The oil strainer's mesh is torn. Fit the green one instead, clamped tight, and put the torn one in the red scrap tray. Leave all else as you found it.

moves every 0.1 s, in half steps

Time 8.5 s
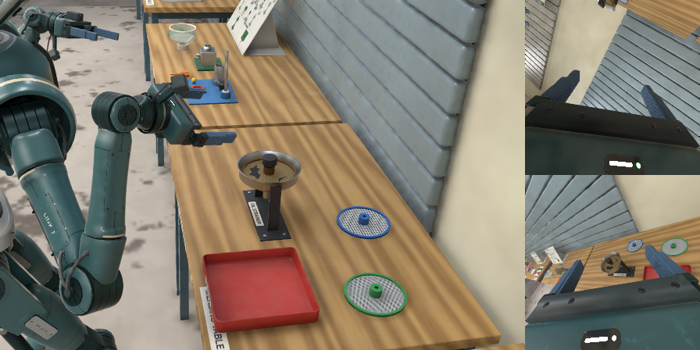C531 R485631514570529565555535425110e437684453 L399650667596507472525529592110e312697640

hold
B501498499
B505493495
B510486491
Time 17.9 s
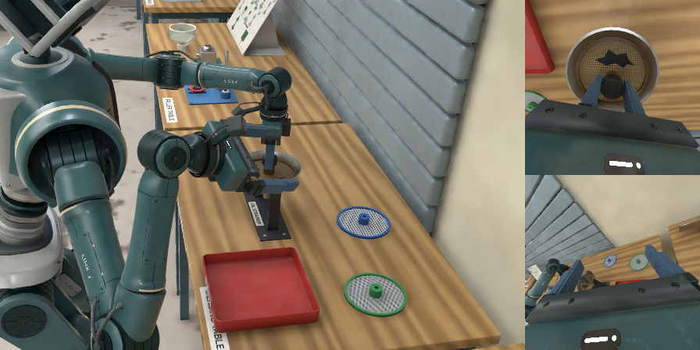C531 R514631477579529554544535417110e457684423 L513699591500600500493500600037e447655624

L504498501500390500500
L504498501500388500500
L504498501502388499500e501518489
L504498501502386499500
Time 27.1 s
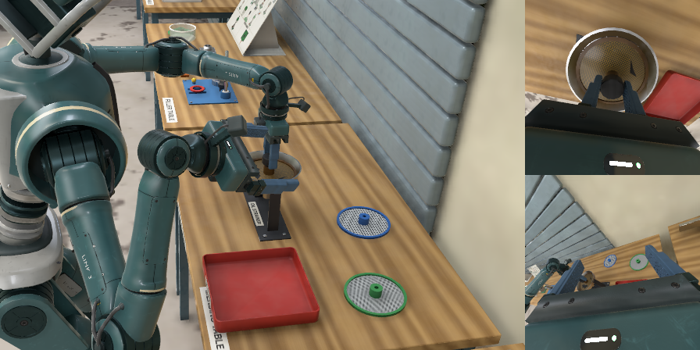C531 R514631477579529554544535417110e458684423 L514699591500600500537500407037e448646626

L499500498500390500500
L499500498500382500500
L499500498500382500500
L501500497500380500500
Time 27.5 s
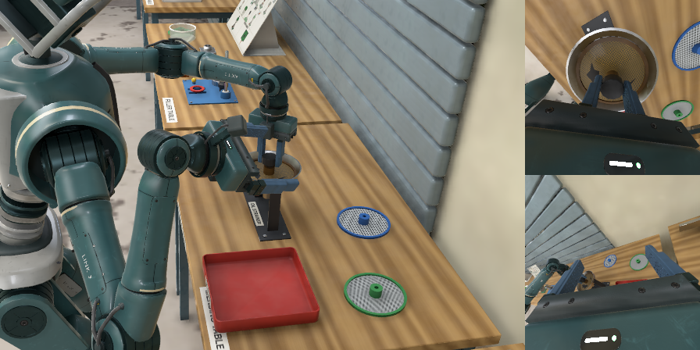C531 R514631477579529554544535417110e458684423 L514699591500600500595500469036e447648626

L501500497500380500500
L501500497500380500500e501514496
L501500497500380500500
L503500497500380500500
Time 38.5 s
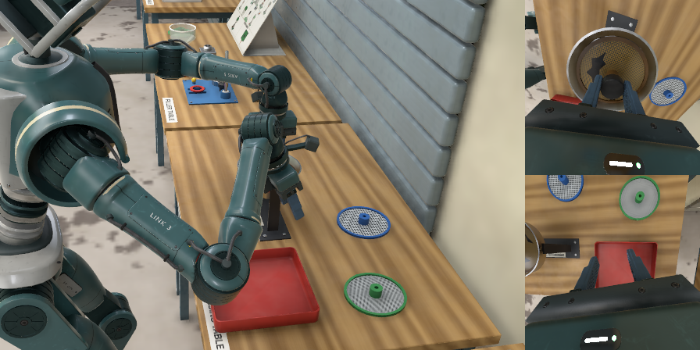C531 R525687525536591518544500410050e492670448 L514698591501600500593500536036e447648626

L504498499500380500500
L504498499500382500500e502514493
L504498499500382500500
L504498499500380500500
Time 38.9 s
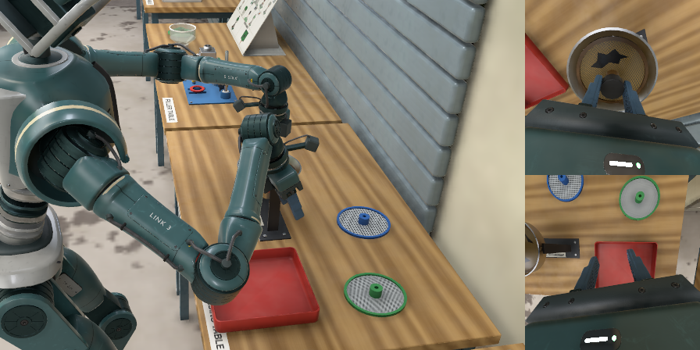C531 R525687525536591518544500410050e492670448 L513698591500600500542500591036e447651626

L504498499500380500500
L504498501500382500500
L504498501502380499500
L504496501502380499500
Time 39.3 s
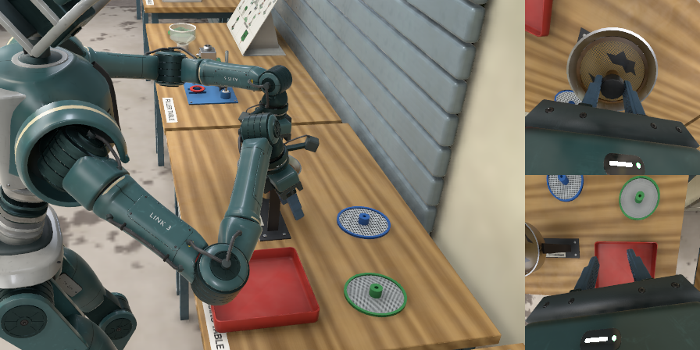C531 R525687525536591518544500410050e492670448 L513698590500600500445500584036e447653625

L504496501502382499500
L504496501502380499500
L503496501502380499500
L503494503503380501500e502516489
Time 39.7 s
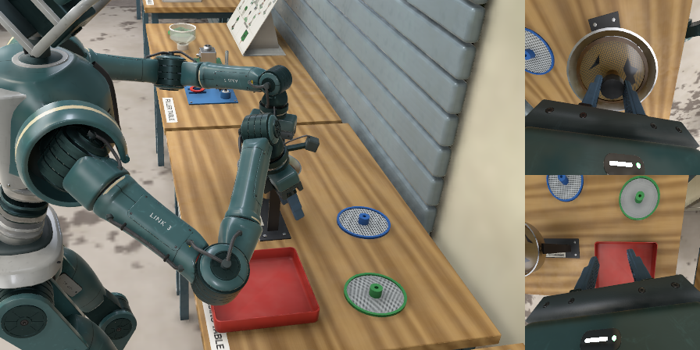C531 R525687525536591518544500410050e492670448 L514698590500600500400500510036e447655624

L503494501501380502500
L503494501500380500500
L503494501500388500500
L501500502501430502500
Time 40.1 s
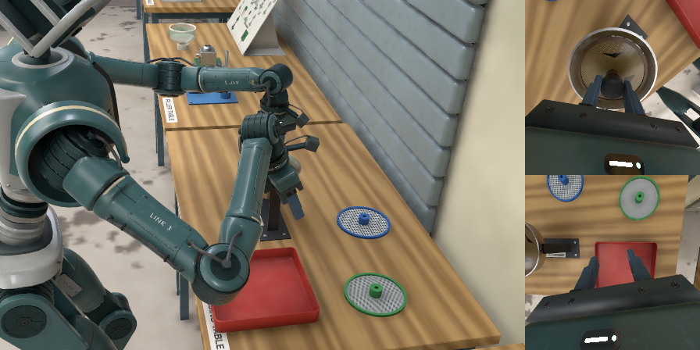C531 R525687525536591518544500410050e492670448 L514697591500600500426500433036e447659622

hold
L500500500500496500500
hold
hold
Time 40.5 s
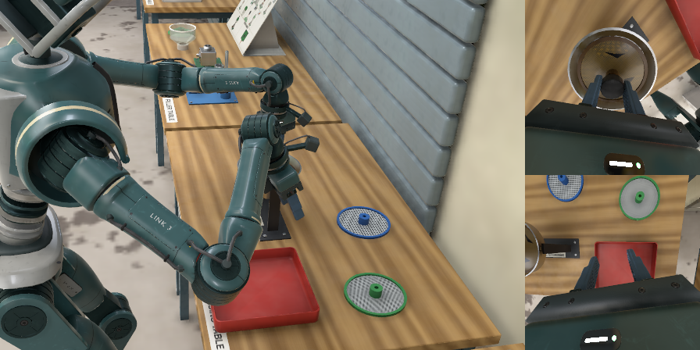C531 R525687525536591518544500410050e492670448 L514697591499600500429499430036e448659621

R496500525500496500500e511488515 L500476500500504500500
R492500551500490500500e522482533 L498452505501506497500
R488498576500484500500e526490557 L484442527502504493500
R485500592500482500500 L467446551505500490500e465480558
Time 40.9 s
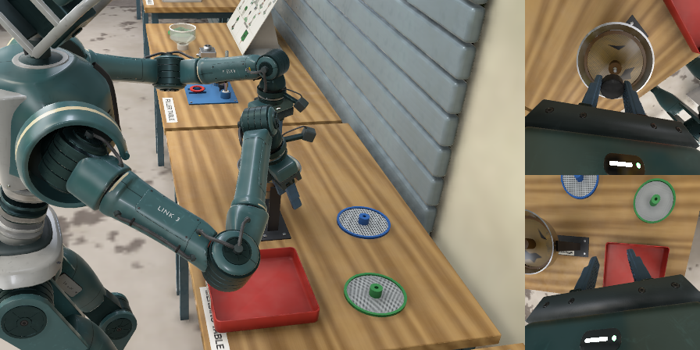C531 R523687537535591521551500414050e496668455 L512687594503600501427503432036e447656624

R482498603500480500500 L454462571506494485500e444480578
R483498605500478500500 L447480579507490483500
R483500605502478499500 L442492585507490483500
R484500603502480499500 L444494585507490483500
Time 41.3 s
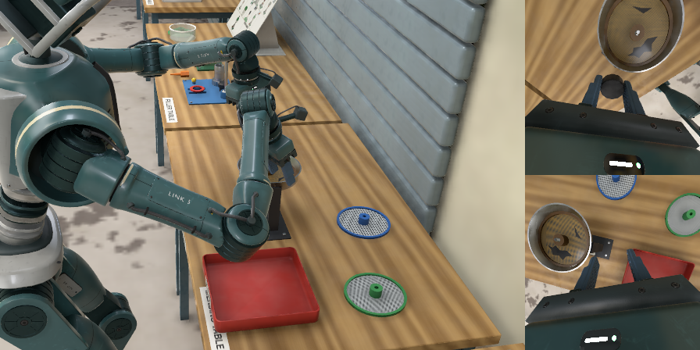C531 R520687560531592526564500423050e499668474 L500683612516598507433516428036e432654641

R484498603502480499500 L444494585509488482500
R482498603502478499500 L444494585509488482500
R484504601502478499500 L446494582509488482500
R484510596502480499500 L447494579509490484500
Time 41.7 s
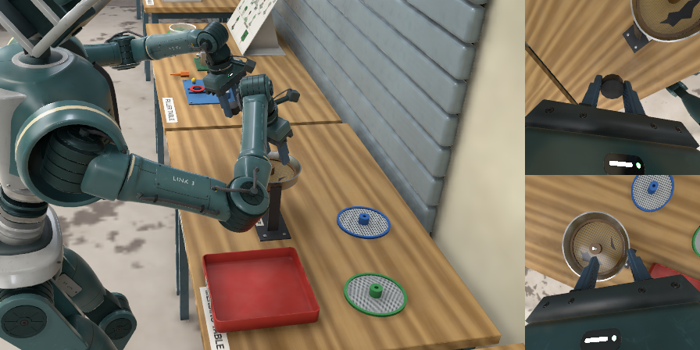C531 R516688582527591531576500435050e499665492 L488682630529595515443530424036e412655653

R487522572502486499500 L455494566508492487500
R492532545502492499500 L467496551506492492500e442500516
R497532522502494499500 L478496535504494494500
R501524508 L486498522503496497500
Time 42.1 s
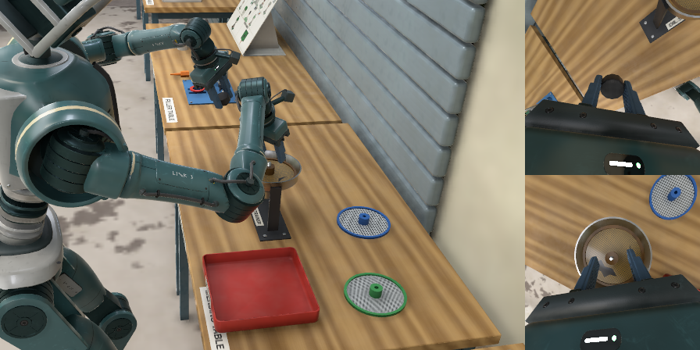C531 R514693591525591533580500440050e496665501 L481681640534592521449537422036e398654657

R501516502500500500500 L492498513501498497500
R500510500 L496500506
L499500503
L499500503
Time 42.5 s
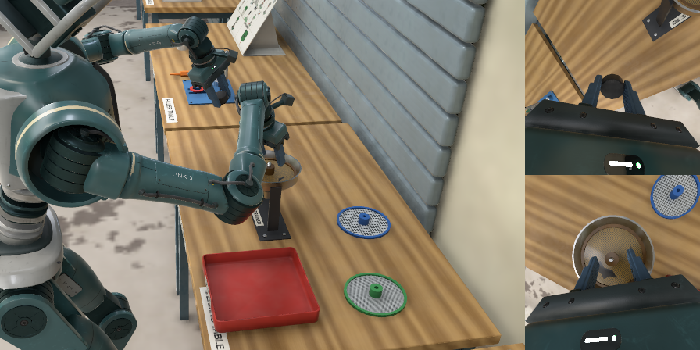C531 R514695591525591533580500439050e496666501 L481681642535591521449537422036e396654658

hold
R500500500 L500500500
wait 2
R496520501
R493536504500500500492
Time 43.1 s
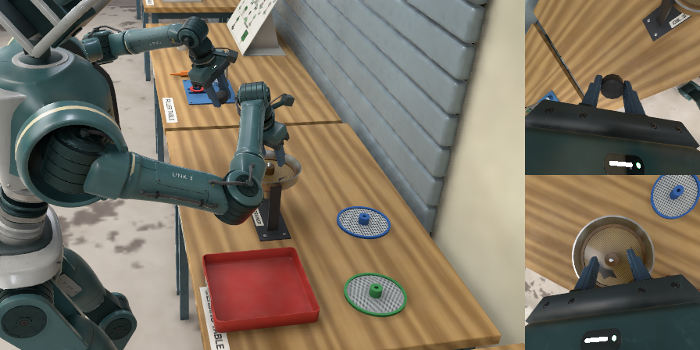C531 R514697592525591533580500439050e496667501 L480681642535591521449537422036e396654658

R495536504
R498526501
R499514498
hold
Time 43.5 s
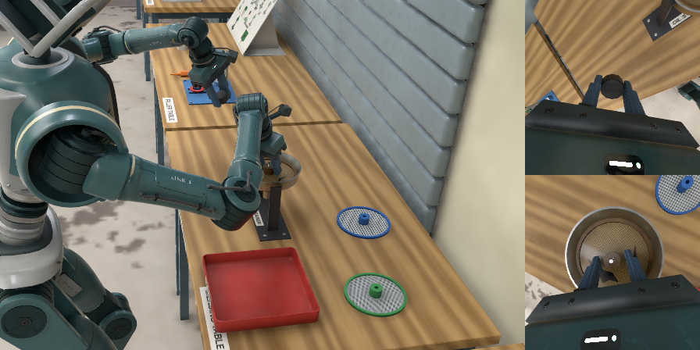C531 R513703592525591533580500439042e494670500 L481681642535591521449537422036e396654658

hold
R500500500500500500460
R500500500500500500460
R500500500500500500460
hold
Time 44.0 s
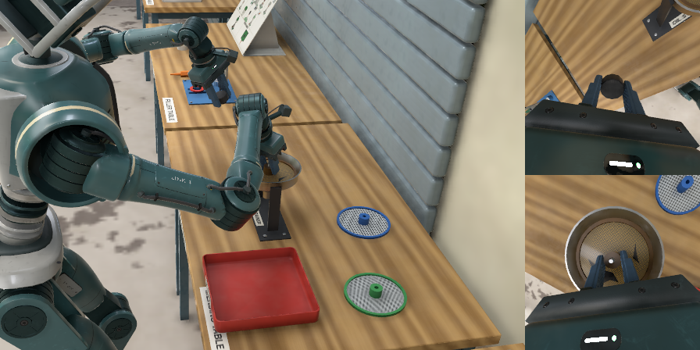C531 R513703592525591533580500439027e494670500 L481681642535591521449537422036e396654658

hold
hold
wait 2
R501474502
R501446497
